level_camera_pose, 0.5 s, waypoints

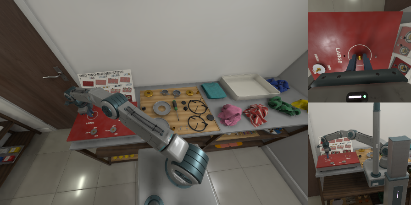R -478 665 426, 1 100 0, -19 1 98, 20. Base. Camera 758, 0 78 63, 100 0 0
R381666357501600500481501598020 B500500500

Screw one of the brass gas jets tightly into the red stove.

R380666357502600500403502525020
